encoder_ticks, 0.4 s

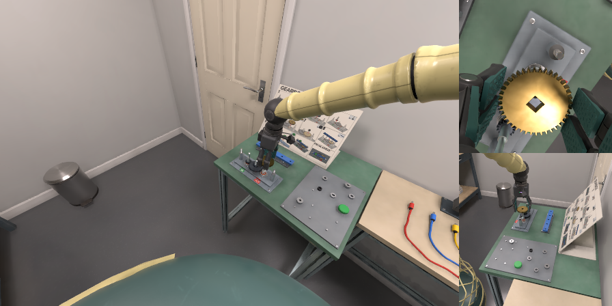R joints 123 -5 56 96 -54 -55 -18, 619 253 112, 0 1 -100, -99 -12 -1, 68. Torso joints 655. Camera 115 52 640, 57 45 -69, 63 -78 0
3449,1988,2681,3141,1435,1427,1849,68,655

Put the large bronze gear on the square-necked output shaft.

3447,1987,2678,3143,1432,1433,1849,58,655
